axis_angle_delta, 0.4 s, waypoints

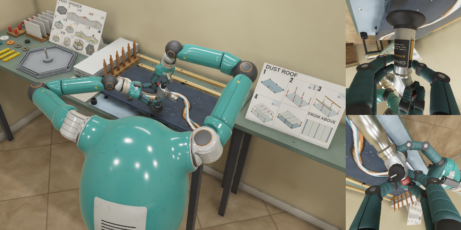R 442 36 1111, 18 32 -93, -60 78 16, 0, tips 0 -9 144, 12 12 147, -12 -3 141. L 431 30 1054, 29 -89 -37, 95 20 26, 32, tips 0 24 145, 12 -25 147, -12 -25 147. Base. Camera -762 -269 2000, 74 14 -65, 21 -98 3

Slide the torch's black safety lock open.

right position: 0.1 0.3 -0.9; rotation: -0.71 -0.70 -0.03 0.2; thumb: 0.0 2.5 -1.6; index: 0.0 -2.9 -1.5; middle: 0.0 -1.1 -0.7
left position: 0.0 0.0 0.0; rotation: 0.01 1.00 0.04 0.3; gripper: 1.7; thumb: 0.0 -3.0 -1.3; index: 0.0 2.7 -1.1; middle: 0.0 2.7 -1.1
base: 0.0 0.0 0.0
